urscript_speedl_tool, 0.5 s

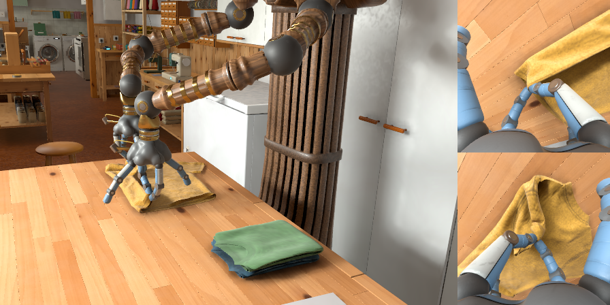R -342 529 1638, 0 100 -1, 89 0 46, 0, tips 0 -4 175, 140 0 161, 0 15 175, -140 0 161. L -227 538 1334, 0 100 0, -62 0 78, 0, tips 0 0 172, 140 0 160, 2 -17 176, -138 0 161. Base. Camera 1440, 1 28 96, 100 -3 0

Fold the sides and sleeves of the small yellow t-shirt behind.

speedl(in_tool([-0.008, 0.026, 0.018, 0.00, 0.00, 0.00]), a=5) # right
rq_move(255) # right
set_thumb([0.000, 0.000, 0.000]) # right
set_index([0.000, 0.000, 0.000]) # right
set_middle([0.000, 0.000, 0.000]) # right
set_ring([0.000, 0.000, 0.000]) # right
speedl(in_tool([-0.023, -0.004, 0.014, 0.00, 0.00, 0.00]), a=5) # left
rq_move(255) # left
set_thumb([0.000, 0.000, 0.000]) # left
set_index([0.000, 0.000, 0.000]) # left
set_middle([0.000, 0.000, 0.000]) # left
set_ring([0.000, 0.000, 0.000]) # left
set_base([0.000, 0.000, 0.000])
